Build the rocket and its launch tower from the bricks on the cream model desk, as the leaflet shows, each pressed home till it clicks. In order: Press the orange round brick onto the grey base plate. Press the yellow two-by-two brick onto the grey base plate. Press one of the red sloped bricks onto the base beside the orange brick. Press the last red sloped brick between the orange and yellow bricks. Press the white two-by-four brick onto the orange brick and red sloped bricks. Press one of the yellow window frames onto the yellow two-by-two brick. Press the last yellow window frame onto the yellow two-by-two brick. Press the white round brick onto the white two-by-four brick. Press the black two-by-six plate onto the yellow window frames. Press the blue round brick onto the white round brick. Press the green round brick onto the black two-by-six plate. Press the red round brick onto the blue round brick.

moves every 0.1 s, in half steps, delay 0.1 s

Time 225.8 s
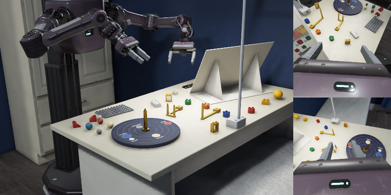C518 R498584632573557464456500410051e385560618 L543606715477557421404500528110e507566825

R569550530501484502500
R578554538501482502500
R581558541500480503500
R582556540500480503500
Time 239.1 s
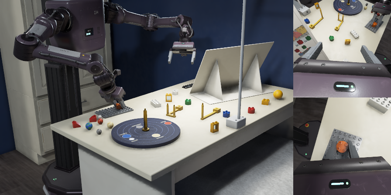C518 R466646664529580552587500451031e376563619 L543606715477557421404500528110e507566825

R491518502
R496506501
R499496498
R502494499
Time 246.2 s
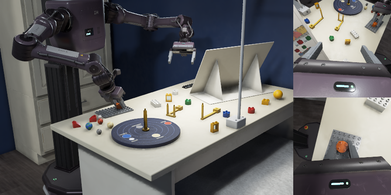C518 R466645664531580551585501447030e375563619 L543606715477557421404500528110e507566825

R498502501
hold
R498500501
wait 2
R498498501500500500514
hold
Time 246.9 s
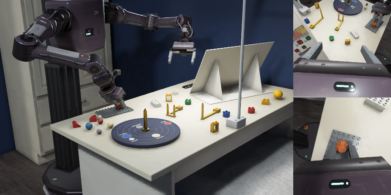C518 R466646664531580551585501447030e375563619 L543606715477557421404500528110e507566825

hold
hold
hold
hold
hold
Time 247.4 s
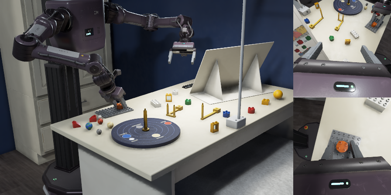C518 R466646664531580551585501447044e375563619 L543606715477557421404500528110e507566825

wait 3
R499476498502504499500
R499454498503510497500
R497458500505514496500
R498472501505516496500
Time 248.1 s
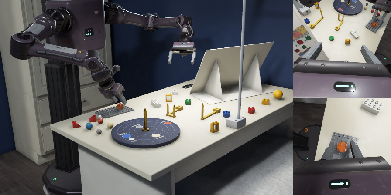C518 R467639664534579551582501443044e372561619 L543606714477557421404500528110e507566825

R500486500503510497500
hold
hold
R498500501
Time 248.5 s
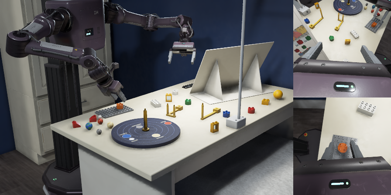C518 R467637664539577550579501438044e369559620 L543606714477557421404500528110e507566825

R497500503500502500460
R497500500503508497460
R499500498505516496460
R497500500506520495500
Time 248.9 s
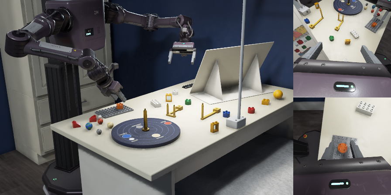C518 R467637664543576549575501434044e366559620 L543606715477557421404500528110e507566825

R499498498505520493500
R499498498505520493471
R499500498503518495500
R499500498503514495500
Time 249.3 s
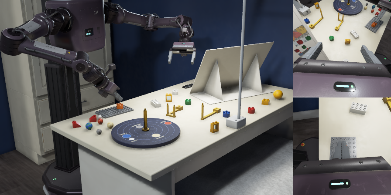C518 R467637663552573545565501424000e362557621 L543606715477557421404500528110e507566825

R498500501502510496500
R499506498502506499500
R498512501
R498514501
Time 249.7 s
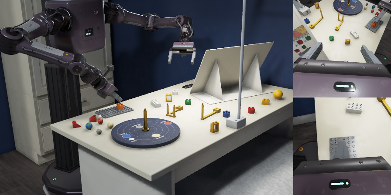C518 R467639663556571543560501420000e360557622 L543606715477557421404500528110e507566825

R498514501
R496514501
R493516504
R490520504
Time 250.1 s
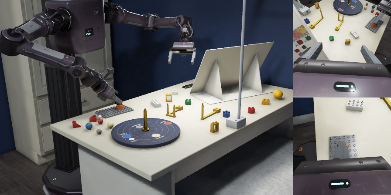C518 R467641663557570543560500420000e361558622 L543606714477557421404500528110e507566825

R490524504
R491520502
hold
hold
hold
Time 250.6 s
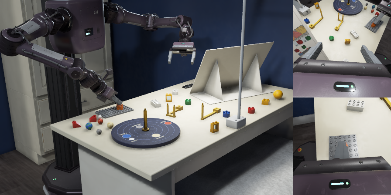C518 R466642663558569543560499420000e360558622 L543606715477557421404500528110e507566824

R494506500500500503500
R497490500500500500500 L496500501
R499478498 L477504510
R498464501 L453508519
R492448507502500499500 L436516529
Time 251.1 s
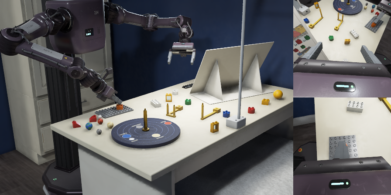C518 R466640663558569543560500420000e359557622 L541607715477557421404500528110e506566826

R485434510503504495500 L427526535
R473438518508508491500 L424532534
R464452523511508488500 L424536532
R475474517508506491500 L428542530
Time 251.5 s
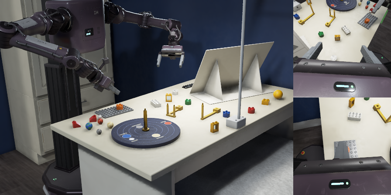C518 R463627665562565543558500418000e352549625 L526613722477557421404500528110e497563838

L433544529
R498500501 L442538524
L456530520
L474518512
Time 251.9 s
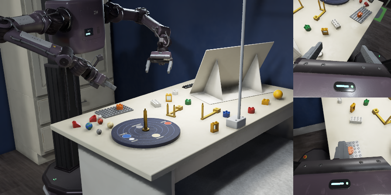C518 R460624667566561544555500417000e348545627 L511622728478557421404500528110e491557846

hold
R498500501
hold
hold
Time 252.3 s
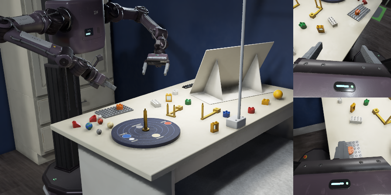C518 R460624667566561544555500417000e348545627 L508624729477557421404500528110e490555847

hold
B501500502
B504502510
B508505520
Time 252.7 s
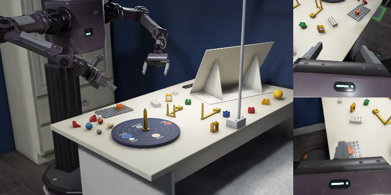C518 R461624668565561544556500417000e349545626 L508624730478557421404500527110e490555847

B512508531
B516510541
B520512550
B523514558
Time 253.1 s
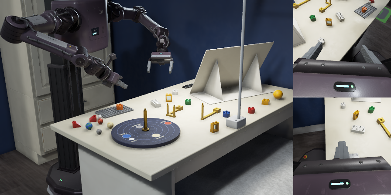C518 R476624675560561551564500423000e366545622 L517624742486557419401500517110e487556855

B525516564
B526517570
B528518573
B529519576
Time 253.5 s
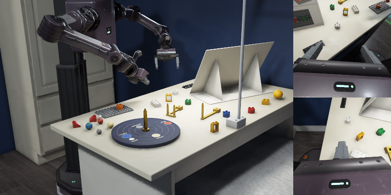C518 R503624692549561562579500438000e404545619 L529624766503557418400500496110e477555870

B529520577
B529520577
B529519575
B527518571
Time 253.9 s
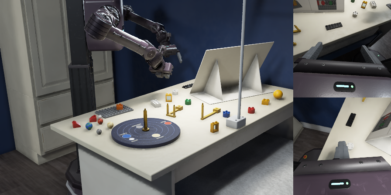C518 R532624724530561573592500461000e461545628 L538624802525557422405500470110e457555890

B525516566
B523514560
B520513553
B517511544
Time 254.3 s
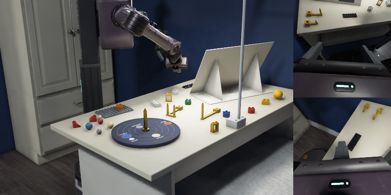C518 R546624750516561577598500479000e495545642 L537624828539557428412500453110e442555899

B513508534
B509505524
B505503514
hold
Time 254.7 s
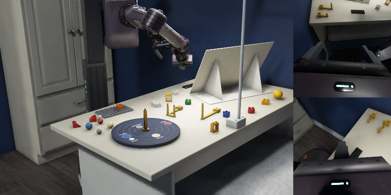C518 R551624761510562578599500487000e507545649 L536624838544557431416500446110e436555901

hold
hold
hold
hold
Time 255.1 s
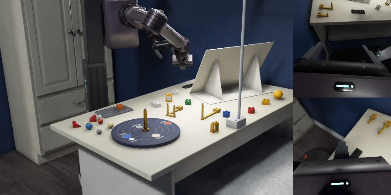C518 R551624761510561578599500487000e508545650 L535624838544557431416500446110e435555902

hold
hold
hold
R521478495500498500540
R546456490500498500540
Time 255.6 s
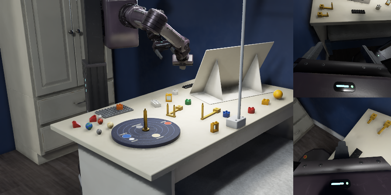C518 R551624761510561578599500487000e508545650 L536624838545557431416500446110e435555902

R562438487502496500540
R571430486502496500540
R575426482502496498540
R575426480502496498540
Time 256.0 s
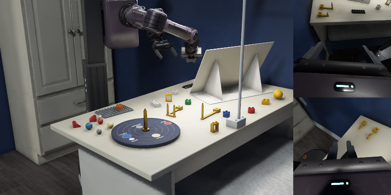C518 R564612759508561579599501490032e509544651 L536624838545557431416500446110e435555902

R576428478502498500540
R576430476502498500534
R577430472
R577430468
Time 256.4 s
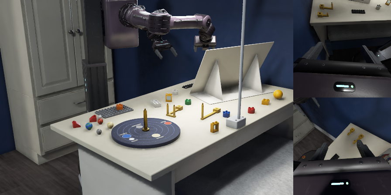C518 R581596754506559580600501492089e515547653 L536624838545557431416500446110e435555902

R576432462502500498500
R575434458502502498500
R573440452502504500500
R572442446502506500500e554488534
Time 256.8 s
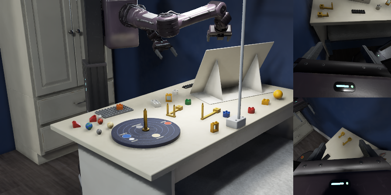C518 R599581745507558581600500492095e524550658 L536624838545557431416500446110e435555902

R567450437502508500500e542472530
R565456428500510498500e534462529
R556466417500512498500e523454521
R549476408502516498500e514458518
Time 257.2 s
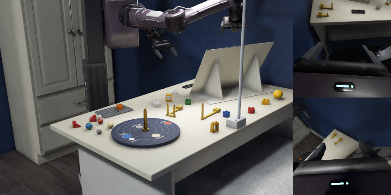C518 R615570732511557582599500486095e534545665 L536624838545557431416500446110e435555902

R542488401502520498500e505466509
R537502396500522500500e503468506
R533516398500522498500e499478504
R530528401500522498500e498488498
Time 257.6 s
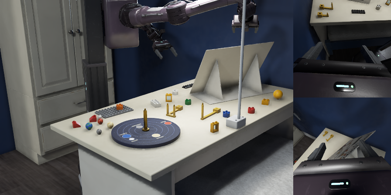C518 R625568710522556580596500473095e535537666 L536624838545557431416500446110e435555902

R526544405500524500500e491498495
R520560414500524500500
R514578427500524500500
R509590439498522500500
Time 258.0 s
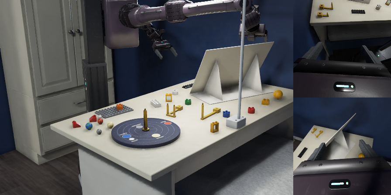C518 R631577689536555575590500457095e533537664 L536624838545557431416500446110e435555902

R502596454498520500500
R499600465498520500500
R496600473498518500500
R493602477498518500500
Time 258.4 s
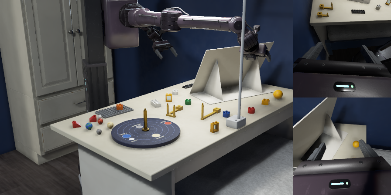C518 R633599677547556568582500443095e526546659 L536624838544557431416500446110e435555902

R493604479498518500500
R495602481500516502500
R496588487500512500500
R495570491498508500500
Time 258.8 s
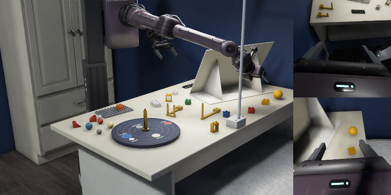C518 R632622672555557561574500433095e522553657 L536624838545557431416500446110e435555902

R495540495498506500500
hold
hold
hold
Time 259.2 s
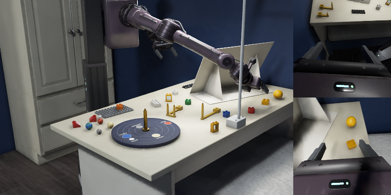C518 R631632671557557558572500430095e523556658 L536624838545557431416500446110e435555902

hold
hold
hold
R497496504
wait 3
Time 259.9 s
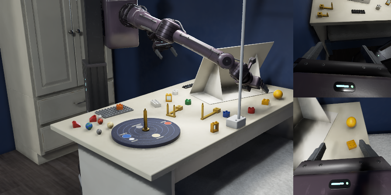C518 R631632671557557558571500430095e523556658 L536624838544557431416500446110e435555902

R513506510502496500515
R529516520502494500500
R535530527500492500500
R529540522
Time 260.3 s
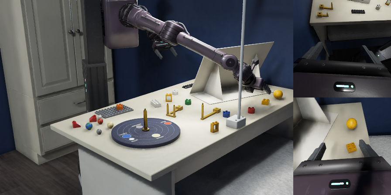C518 R637636674555557561574500433098e531561664 L536624838545557431416500446110e435555902

R516540514500498500500
R501534504500498500500
R496526499
R498520502
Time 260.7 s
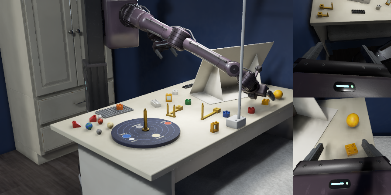C518 R639644676554557562576501434110e536568671 L536624838545557431416500446110e435555902

R497510504
hold
hold
hold
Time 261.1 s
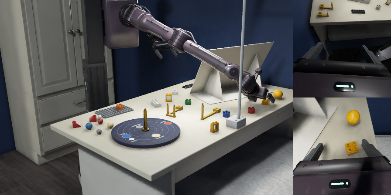C518 R639646676554557562575501434110e537570674 L536624838544557431416500446110e435555902

hold
hold
R496496501
hold
hold
